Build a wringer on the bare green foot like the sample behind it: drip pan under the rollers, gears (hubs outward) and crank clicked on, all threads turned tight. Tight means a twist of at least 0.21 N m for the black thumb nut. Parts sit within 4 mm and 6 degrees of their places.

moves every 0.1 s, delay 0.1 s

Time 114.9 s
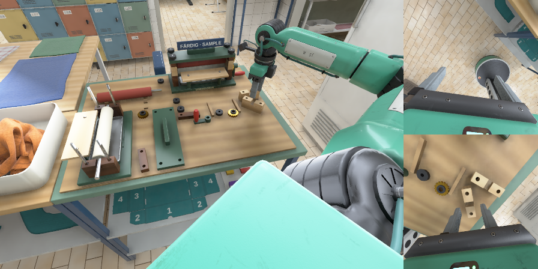C547 R552614408500600500557500582044e616563342 L349560223499600500572500569110e379514135 E456547

hold
hold
hold
R499499499
hold
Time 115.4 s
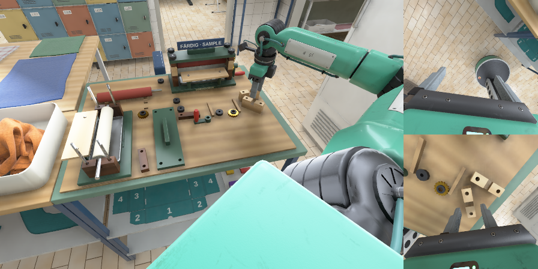C547 R552614408500600500557500582044e616563342 L349560223499600500572500569110e379514135 E456547

hold
hold
R500514497500499500500
R499529496
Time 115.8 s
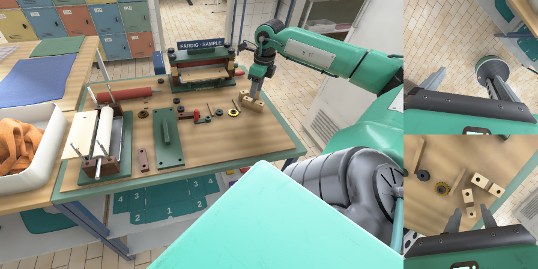C547 R551615409500600500557500582044e616563342 L349560223499600500572500569110e379514135 E456547

R500533496
R500526498
R500514499500500500500
R500504499
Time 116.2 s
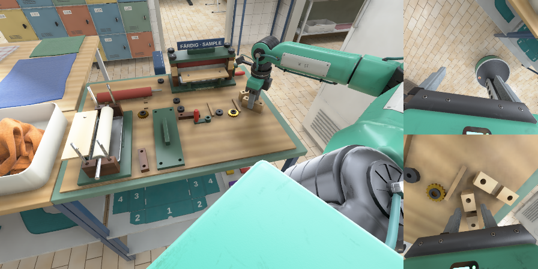C547 R551627407500600500556500583044e616562342 L349560223499600500572500569110e379514135 E456547

hold
R500499499500500500460
R500499499500500500460
R500499499500500500462
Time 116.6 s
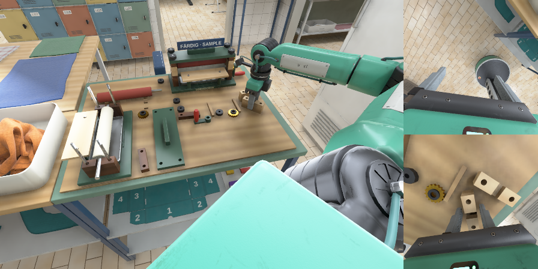C547 R551628408501600500556500583027e616562343 L349560223499600500572500569110e379514135 E456547

hold
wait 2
R495482495500499500500
R487467490500497500500
R469466480500494500500
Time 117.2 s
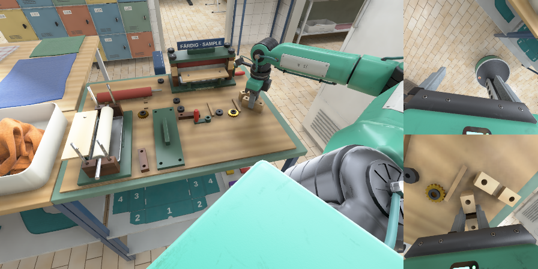C548 R550626407501600499556500583023e616562342 L349560223499600500572500569110e379514135 E456547

R454474470500491500500
R446479465500490500500
R445480463500490500500
R445480463500490501500e474480524 Le500499501
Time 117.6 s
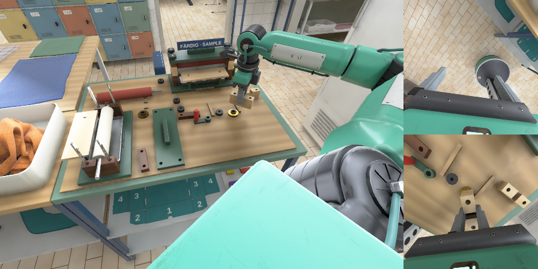C547 R534614397501600500546499589023e612559347 L349560223499600500572500569110e379514135 E456547

R446480464499489501500
R446479465500489501500
R445481463499490500500
R446481464499490500500e456469524
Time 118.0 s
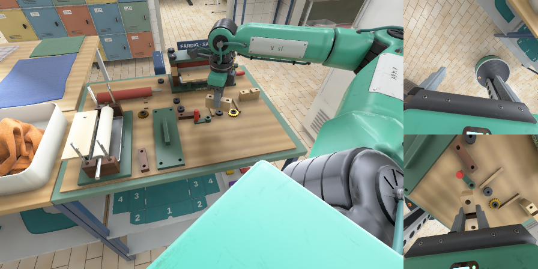C547 R511606382500600500532500595023e600549357 L349560223499600500572500569110e379514135 E456547

R446480464500490501500e450469522
R446480464500490501500e448469519
R445480464500489501500e444469516
R445480465500489501500
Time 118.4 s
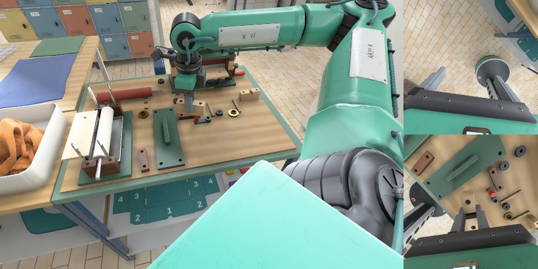C547 R488598368501600500518500598023e580537366 L349561223499600500572500569110e379514135 E456547

R445479464499490501500
R446480464499490500500
R446480465500490500500e436476501
R446480465500489501500e437477496
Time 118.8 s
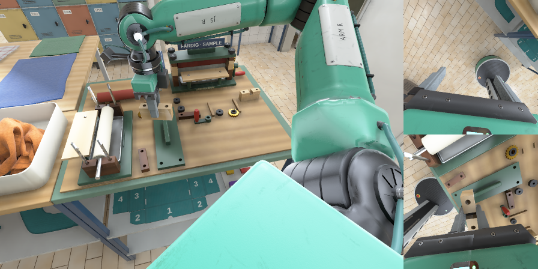C547 R465590354501600500503500600023e556526371 L350560223499600500572500569110e379514135 E456547

R447480465500489501500e439481492
R447484464500490501500e437486489
R447489465500490501500e438490487
R456502471500491501500e446498488
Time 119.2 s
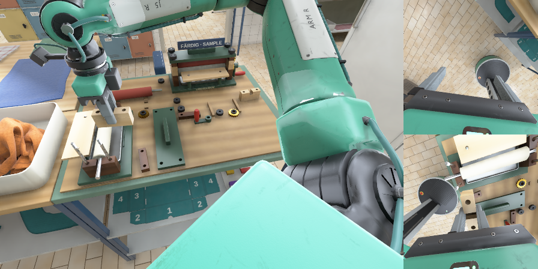C547 R442582339501600500488500599023e530517368 L350560223499600500572500569110e380514135 E456547

R469514479499494501500e461506492
R485513489499497501500
hold
R502499501
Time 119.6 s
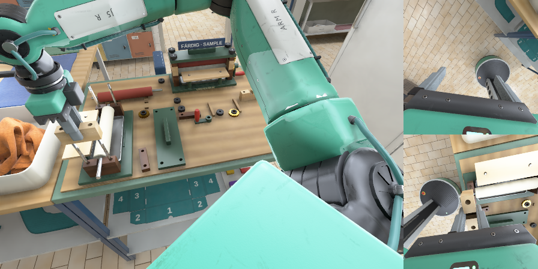C547 R428585330500600500479501598023e514518364 L350561223500600500572500569110e380514135 E456547

hold
hold
hold
R502499501
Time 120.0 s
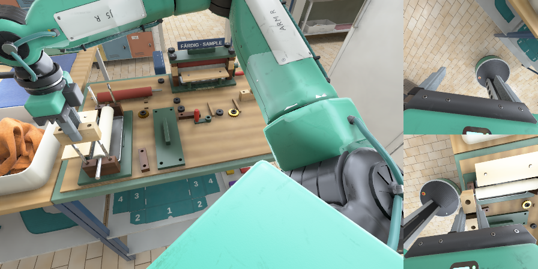C547 R427585330500600499479500598023e513518364 L350560223499600500572500569110e380514135 E456547

R503499501
hold
hold
hold
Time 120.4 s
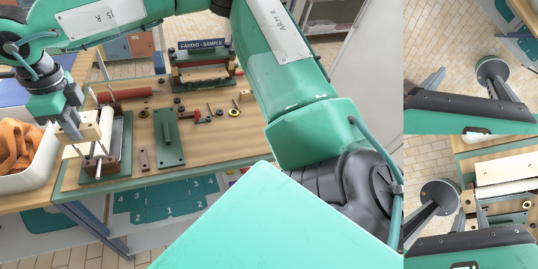C547 R428585330500600499479500598023e514518364 L350560223500600500572500569110e380514135 E456547

R501500500
R501501501501500500500
R501503502
R501504502
R501505501
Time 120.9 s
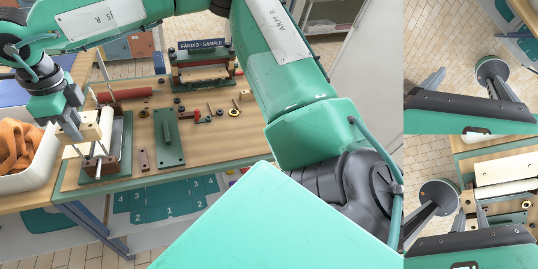C547 R428586331500600500479500598023e513518364 L350560223499600500572500569110e380514135 E456547

R502505501
R502505500
R502504500
R501504500
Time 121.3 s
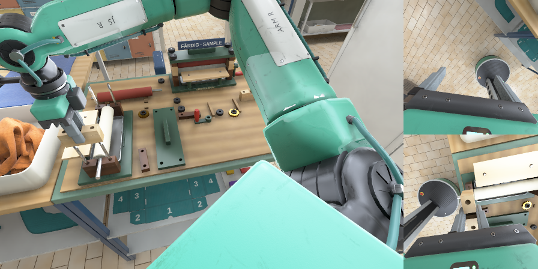C547 R428589331500600500479500598023e513519365 L350560223500600500572500569110e380514135 E456547

R501505500
R501505500
R502504500
R502504500
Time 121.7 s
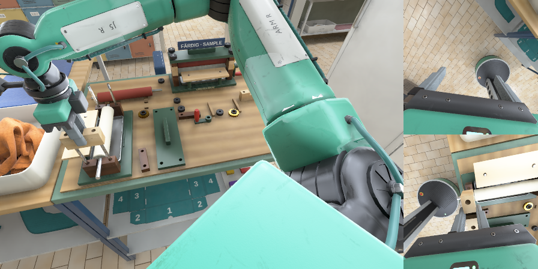C547 R427591331500600500479500598023e513520365 L350560223499600500572500569110e380514135 E456547

R502504500
R501504500
R501502500
hold
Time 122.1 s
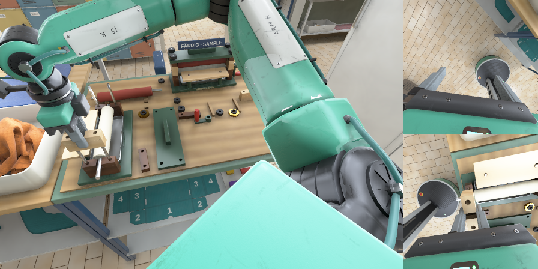C547 R428593331500600500479500598023e512521365 L350560223499600500572500569110e380514135 E456547

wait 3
R502499500
hold
hold
R502512500
R502525500
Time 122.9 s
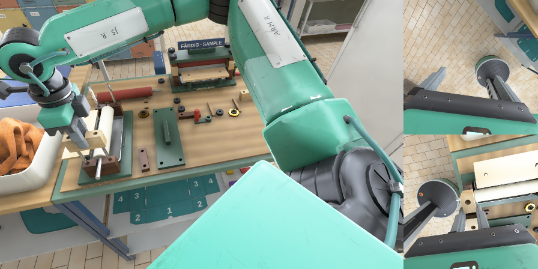C547 R428593331500600500479500598023e512521365 L350560223499600500572500569110e380514135 E456547

R502534500
R502533500
R502524499e493510501
R502513499
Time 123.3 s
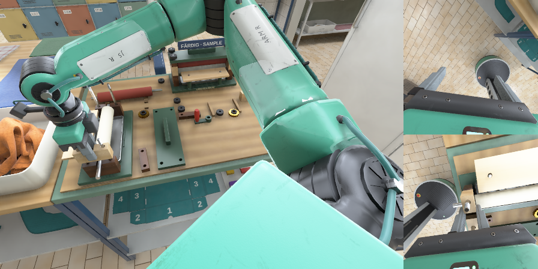C547 R428606331500600500479500598023e510527367 L350560223500600500572500569110e380514135 E456547

R502505500
R502501500500500500510
hold
hold
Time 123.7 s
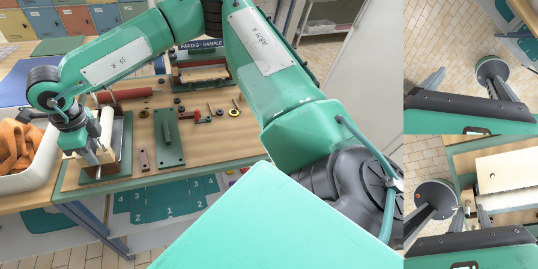C547 R428610331500600500479500598033e509529367 L350561223500600500572500569110e380514135 E456547

R501499500
R501496500
R501480500
R502462501500501500500
R509450506500507500500
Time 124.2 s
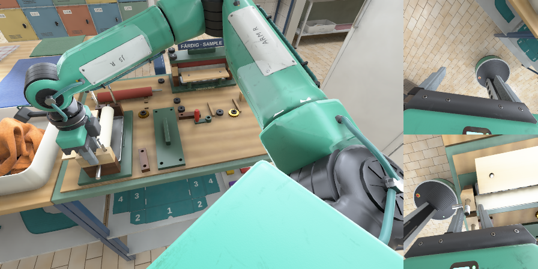C547 R428607331500600500479500598033e510527367 L350561223500600500572500569110e380514135 E456547

R520448514500514501500e529475499
R535463526500524502500
R546483536500532502511
R552501541500537502500
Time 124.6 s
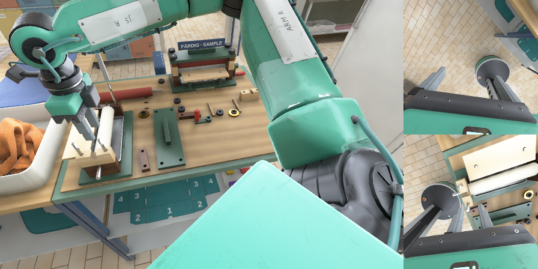C547 R435588337499600501498499600033e523518367 L350561223500600500572500569110e380514135 E456547

R553510542501538502500e559507506
R553514541501538501500e558509503
R553513541501538501500e557513500
R552513540502538502500e556517498
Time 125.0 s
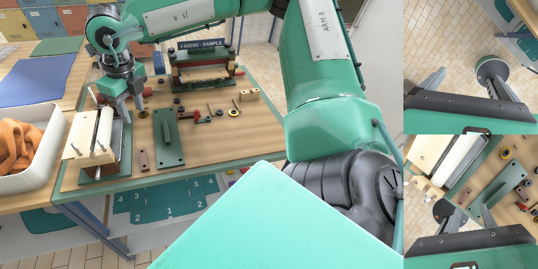C548 R456591354497600502550500587044e548521369 L350561223500600500572500569110e379514135 E456547

R552513541502538502500e553519495
R553512541502538501500e550520493
R553513542502538501500
R552512541502538500500e545531491
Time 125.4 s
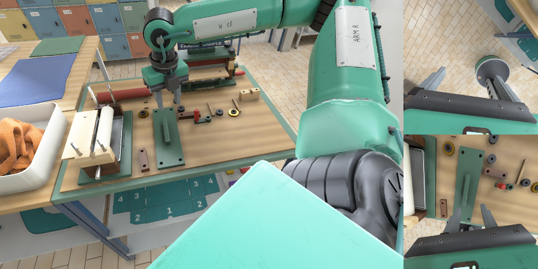C547 R478596371497600506588500547044e572529368 L350560223499600500572500569110e379514135 E456547

R553512541502538500500e540531489
R554512542503539500500e536527487
R554512542503539499500
R554512541503538499500
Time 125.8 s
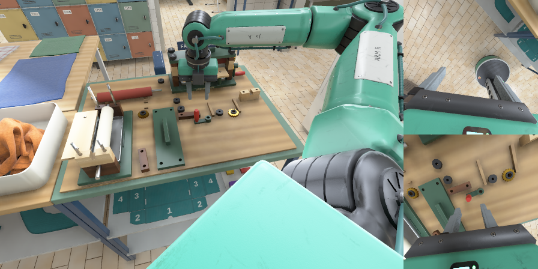C547 R500602388500600510600500494044e590541362 L349560223499600500572500569110e379514135 E456547

R555512541503538499500
R554511541503538499500
R554511541502539498500
R554512541502539498500
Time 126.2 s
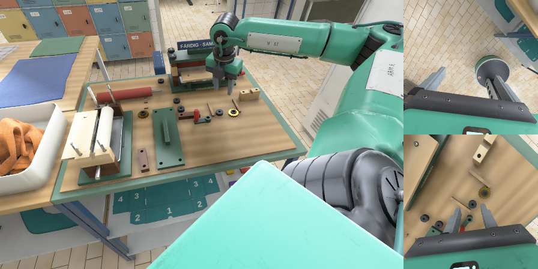C547 R522607405508599511582500442044e601550357 L349560223499600500572500569110e379514135 E456547

R552511539502537498500
R546509535501533498500
R538507529501527498500
R522504516501516499500
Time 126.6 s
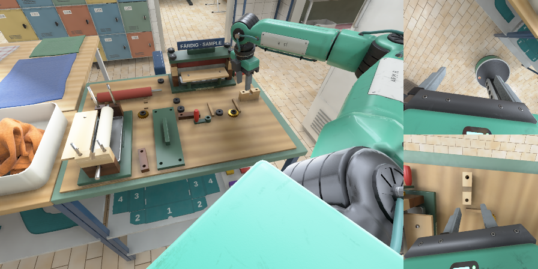C547 R544613420515599506541499409044e604553354 L349560223499600500572500569110e379514135 E456547

R507500505
hold
hold
hold
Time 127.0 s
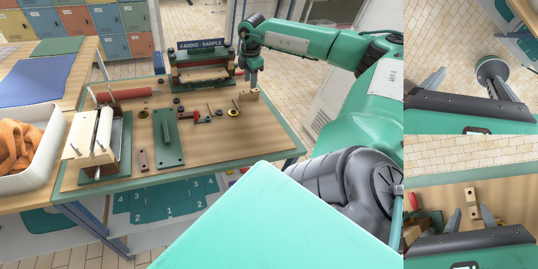C547 R549614425517599504527500404044e603553354 L349560223499600500572500569110e379514135 E456547

hold
R499499499
R498499499
hold
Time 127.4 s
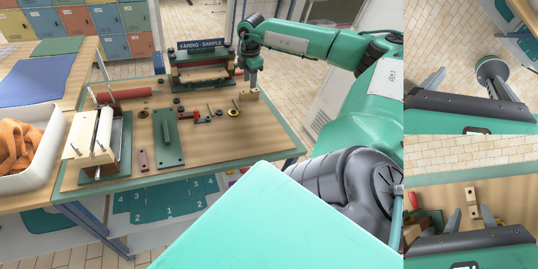C547 R549614425517598505528500404044e603553355 L349560223499600500572500569110e379514135 E456547

hold
hold
R503514497
R505528497
